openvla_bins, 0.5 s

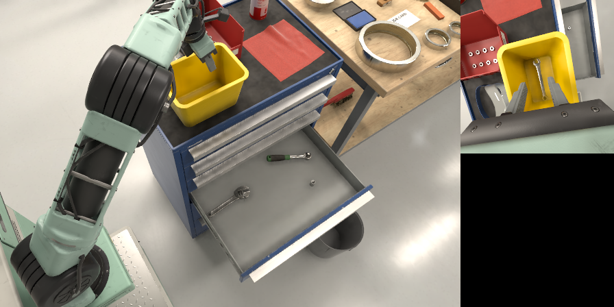R -65 -255 953, 21 32 92, 55 74 -38, 42. Camera 1853, 3 -48 -88

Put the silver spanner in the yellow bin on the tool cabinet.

104 118 75 128 128 128 98
